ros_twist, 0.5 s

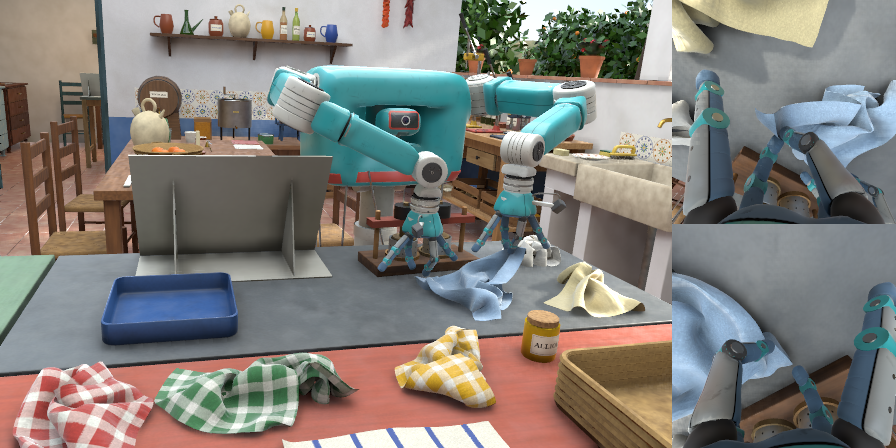R 444 -83 44, -1 0 -100, -98 -18 1, 32, tips 0 -23 123, 96 0 108, 0 23 123, -95 0 109. L 492 108 91, 0 1 -100, 99 -12 0, 0, tips 0 3 124, 85 0 118, 0 -9 124, -81 0 120. Base. Camera 1489 -644 452, -91 32 -26, 32 95 4

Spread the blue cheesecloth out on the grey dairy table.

right_twist: {linear: {x: -0.022, y: 0.034, z: -0.024}, angular: {x: 0.00, y: 0.01, z: -0.21}}
right_gripper: {position: 0.032}
right_thumb: {thumb_x: 0.000, thumb_y: 0.000, thumb_z: 0.000}
right_index: {index_x: 0.000, index_y: 0.000, index_z: 0.000}
right_middle: {middle_x: 0.000, middle_y: 0.000, middle_z: 0.000}
right_ring: {ring_x: 0.000, ring_y: 0.000, ring_z: 0.000}
left_twist: {linear: {x: 0.000, y: 0.000, z: 0.000}, angular: {x: 0.00, y: 0.00, z: 0.00}}
left_gripper: {position: 0.000}
left_thumb: {thumb_x: 0.000, thumb_y: 0.000, thumb_z: 0.000}
left_index: {index_x: 0.000, index_y: 0.000, index_z: 0.000}
left_middle: {middle_x: 0.000, middle_y: 0.000, middle_z: 0.000}
left_ring: {ring_x: 0.000, ring_y: 0.000, ring_z: 0.000}
cmd_vel: {linear: {x: 0.000, y: 0.000}, angular: {z: 0.000}}
